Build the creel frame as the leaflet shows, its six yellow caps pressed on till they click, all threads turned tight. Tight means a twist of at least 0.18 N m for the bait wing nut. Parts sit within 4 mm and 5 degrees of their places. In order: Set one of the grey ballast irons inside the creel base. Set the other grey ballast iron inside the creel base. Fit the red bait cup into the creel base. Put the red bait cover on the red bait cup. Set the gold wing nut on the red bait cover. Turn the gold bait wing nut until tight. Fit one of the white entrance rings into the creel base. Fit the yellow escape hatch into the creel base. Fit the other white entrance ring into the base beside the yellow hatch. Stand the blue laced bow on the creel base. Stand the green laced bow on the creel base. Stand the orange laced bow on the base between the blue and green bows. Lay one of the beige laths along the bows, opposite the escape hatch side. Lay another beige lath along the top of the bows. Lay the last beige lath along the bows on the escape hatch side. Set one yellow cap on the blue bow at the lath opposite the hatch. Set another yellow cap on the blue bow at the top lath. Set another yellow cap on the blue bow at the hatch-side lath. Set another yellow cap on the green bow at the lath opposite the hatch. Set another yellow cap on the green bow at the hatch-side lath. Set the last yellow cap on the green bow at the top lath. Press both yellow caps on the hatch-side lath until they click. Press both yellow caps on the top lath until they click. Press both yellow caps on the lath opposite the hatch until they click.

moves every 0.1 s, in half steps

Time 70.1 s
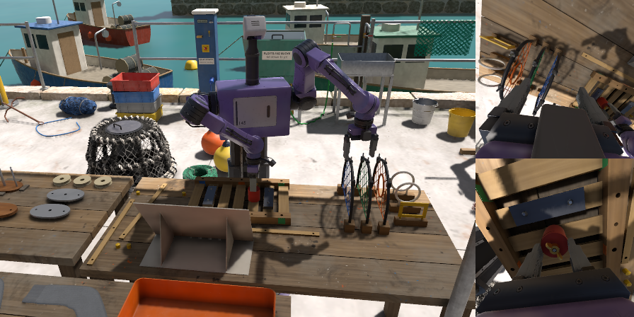C528 R516737626500600500494500400050e458629596 L616675579500600500401500489094e570587641

R500500500500360500500
R500500500500360500500
R500500500500362500500e534460518
R500500502500362500500
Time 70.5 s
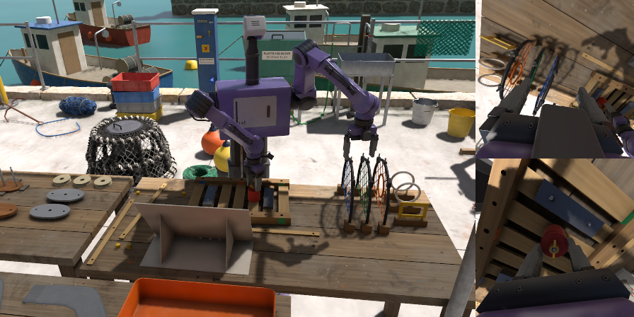C528 R516737626500600500560500420050e463623598 L616675579500600500401500489094e570587641

R500500500500362500500
R500498500500360500500
R500498500500360500500
R500500500500360502500
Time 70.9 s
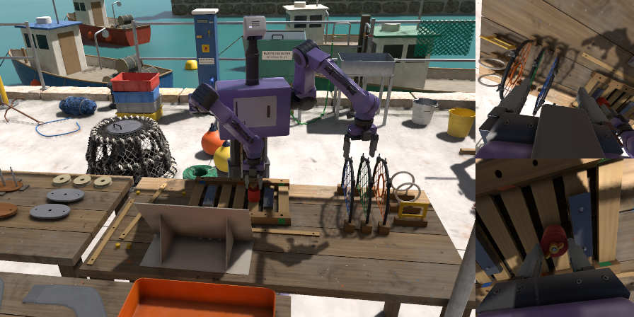C528 R516737626500600500600500495050e468618601 L616675579500600500401500489094e570587641

R500500500500360502500
R500500500500360500500
R500500500500360500500e524478517
R500500502500360500500
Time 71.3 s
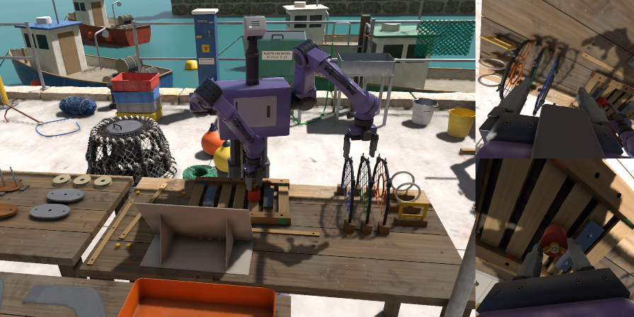C528 R516737626500600500573500568050e472614604 L616675579500600500401500489094e570587641

R498500500500362500500
R500500500500362500500
R500500500500384500500
R500500500500426500500
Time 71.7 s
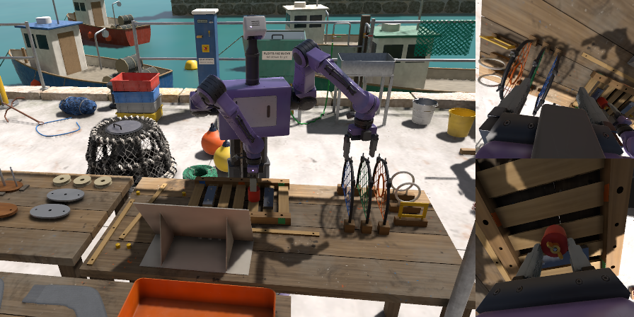C528 R516737626500600500506500600050e475612606 L616675579500600500401500489094e570587640

R500500500500466500500
hold
hold
hold
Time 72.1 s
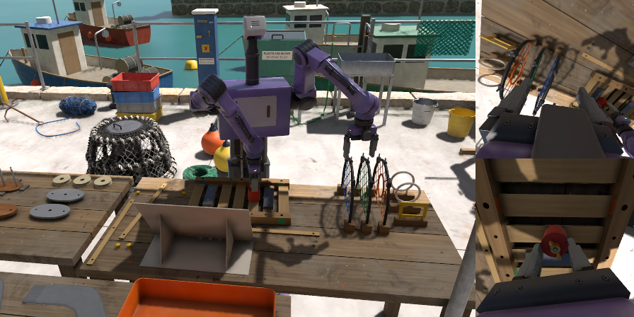C528 R516737626500600500490500600050e475611606 L616675579500600500401500489094e570587640

R500500500500500500460
R500500500500500500460
R500500502500500500468
hold
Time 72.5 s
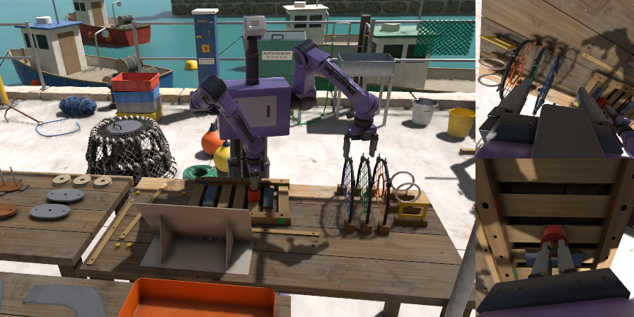C528 R516737626500600500490500600017e475611606 L616675579500600500401500489094e570587640

R500500498500508500500
R500500498500546500500e500500500
R500500498500590500500
R500500498500626500500
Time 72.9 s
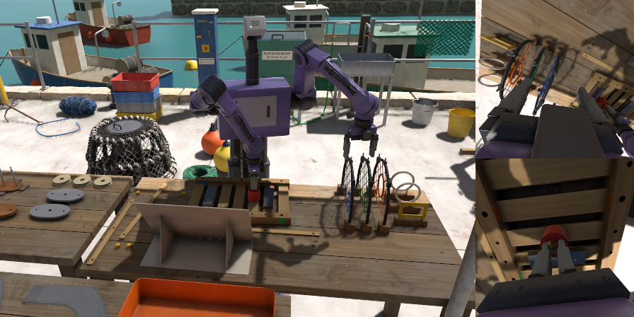C528 R516737626500600500510500599017e475612606 L616675579500600500401500489094e570587640

R500500498500640500500
R500500498500644500500
R500500500500644500500
R500500500500644500500e477518485
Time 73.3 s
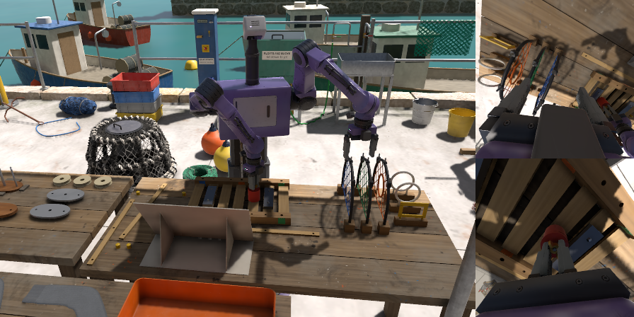C528 R516737626500600500578500562017e472615603 L616675579500600500401500489094e570587640

R500500500500646500500
R500500500500646500500
R500500500500646500500
R500498500500644500500
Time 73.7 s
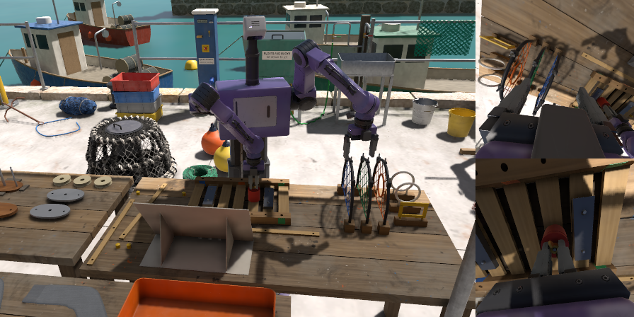C528 R516737626500600500599500485017e468618601 L616675579500600500401500489094e570587641

R500498500500644500500e474526485
R500498500500644500500
R502498500500644500500
R502498500500644500500
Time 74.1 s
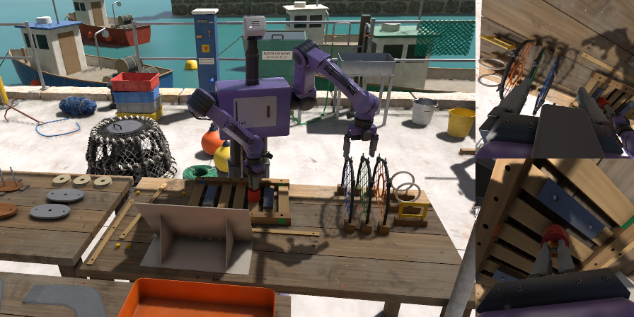C528 R515737626500600500557500418017e463623598 L616675579500600500401500489094e570587641

R502498498500646498500
R502498498500646498500
R502498498500646498500
R502498498500644500500e471538491
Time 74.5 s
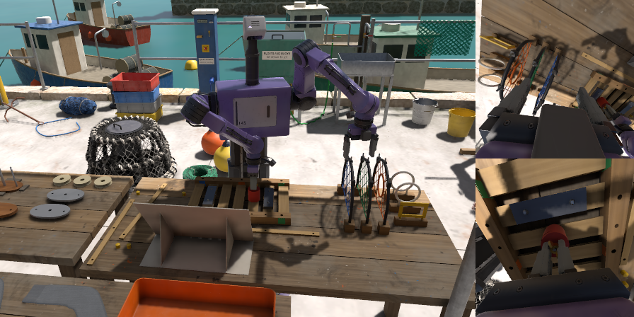C528 R515738626500600500478500402017e458630596 L616675579500600500401500489094e570587641

R502498498500644500500
R502498498500644500500
R502498498500646500500
R502498498500646500500
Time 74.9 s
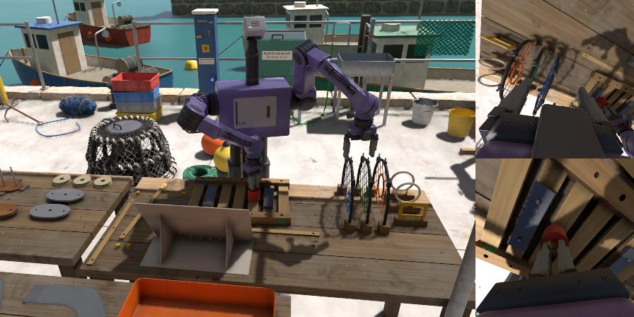C528 R515738627500600500414500449017e453637594 L616675579500600500401500489094e570588641

R500498498500646500500
R500498498498644500500
R500498498498644500500
R500498498500644500500
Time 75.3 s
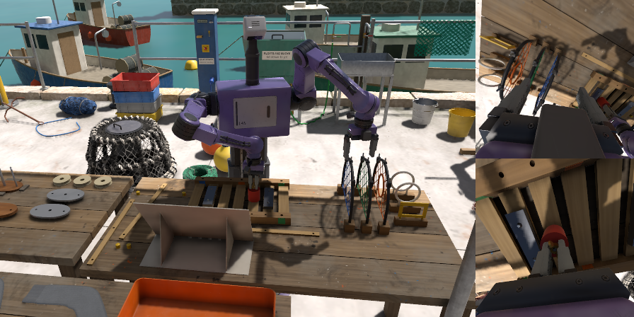C528 R516738627500600500404500529017e447646594 L616675579500600500401500489094e570588641

R500498498500638500500
R500498498500600500500
hold
hold
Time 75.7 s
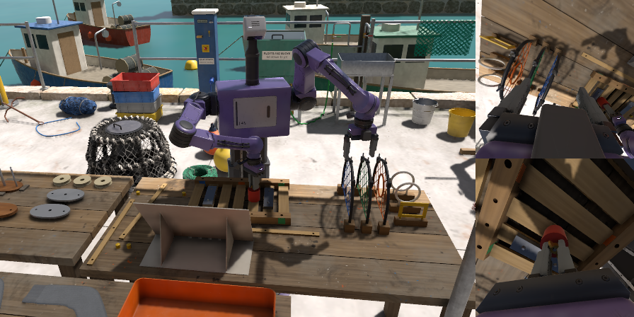C528 R516738626500600500439500579017e444653595 L616675579500600500401500489094e570588641

hold
hold
R500498498500500500533
hold
